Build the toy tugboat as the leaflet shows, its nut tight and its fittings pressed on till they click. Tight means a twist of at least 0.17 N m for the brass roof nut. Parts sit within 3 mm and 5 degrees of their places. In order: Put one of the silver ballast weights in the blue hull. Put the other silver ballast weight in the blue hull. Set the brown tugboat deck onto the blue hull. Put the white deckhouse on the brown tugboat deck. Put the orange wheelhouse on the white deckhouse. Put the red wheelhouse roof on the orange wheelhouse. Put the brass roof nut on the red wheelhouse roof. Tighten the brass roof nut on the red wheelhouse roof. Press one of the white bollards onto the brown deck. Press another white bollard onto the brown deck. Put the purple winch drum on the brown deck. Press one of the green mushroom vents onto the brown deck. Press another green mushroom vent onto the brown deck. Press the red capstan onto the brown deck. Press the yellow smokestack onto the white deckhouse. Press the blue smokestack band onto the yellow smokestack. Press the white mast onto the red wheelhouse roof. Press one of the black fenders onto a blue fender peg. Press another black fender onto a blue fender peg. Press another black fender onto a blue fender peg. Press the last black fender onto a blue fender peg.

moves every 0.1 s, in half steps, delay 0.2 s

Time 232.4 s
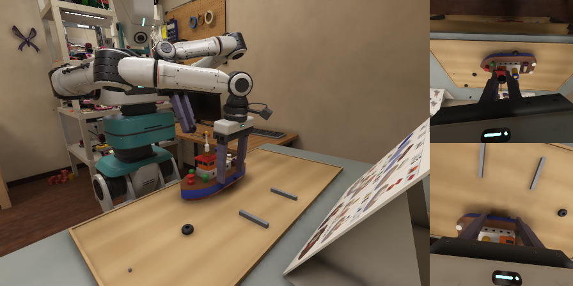C517 R512574397492599507435500424084e443496384 L480543417530590469561507579025e522471478

L498616501
R500502500 L498604501
L500574500
L500538500
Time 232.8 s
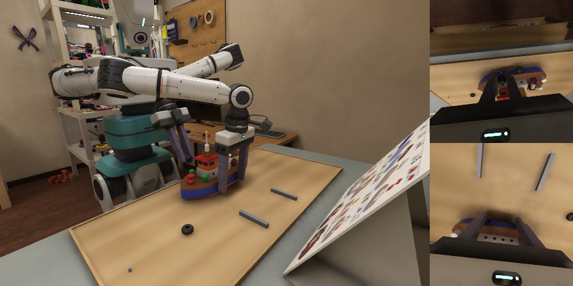C517 R512580397493600507434500425084e444500385 L477570418532591473566499575025e518484468

L501514502
hold
hold
R498500501 L506498495501502502500
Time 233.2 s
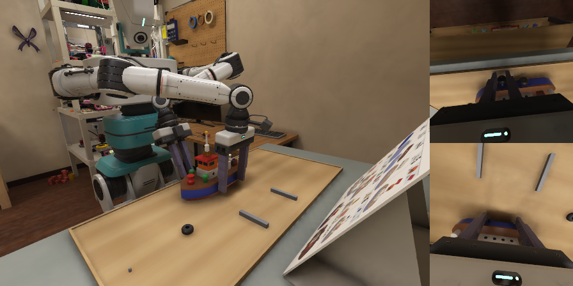C517 R513580397493600507434500425084e444500385 L477581418532591472566500575025e518490466

L510498488
L511500490501500502500
L508504494
L504506495
